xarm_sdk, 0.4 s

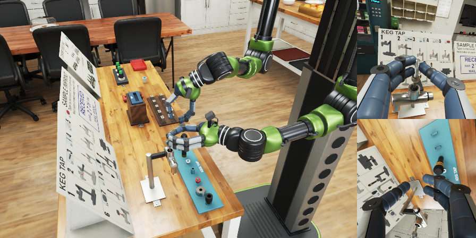R 535 -12 193, 37 2 -93, -90 27 -35, 21, tips 0 -20 146, 12 19 146, -12 19 147. L 593 144 232, 99 -14 -1, -14 -99 1, 3, tips 0 12 145, 12 -9 147, -12 -9 147. Base. Camera 738 747 735, -22 -79 -57, -96 28 -1
right.set_servo_cartesian([535.3, -12.0, 193.0, -159.2, 6.8, -104.0])
right.set_gripper_position(145)
right.move_thumb(0.0, -19.9, 145.7)
right.move_index(11.5, 18.7, 146.4)
right.move_middle(-11.5, 18.8, 146.8)
left.set_servo_cartesian([592.9, 144.0, 231.6, 130.3, -89.0, 41.5])
left.set_gripper_position(24)
left.move_thumb(0.0, 11.7, 145.1)
left.move_index(11.5, -8.8, 146.5)
left.move_middle(-11.5, -9.1, 146.7)
base.move(0.0, 0.0, 0.0)

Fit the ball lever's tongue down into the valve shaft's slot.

right.set_servo_cartesian([535.5, -12.0, 192.8, -159.2, 6.8, -104.0])
right.set_gripper_position(144)
right.move_index(11.5, 19.2, 146.2)
right.move_middle(-11.5, 18.7, 146.8)
left.set_servo_cartesian([593.2, 144.3, 219.1, 128.6, -89.0, 43.3])
left.set_gripper_position(0)
left.move_thumb(0.0, 7.1, 143.3)
left.move_index(11.5, -4.8, 144.8)
left.move_middle(-11.5, -4.7, 144.9)
base.move(0.0, 0.1, 0.0)
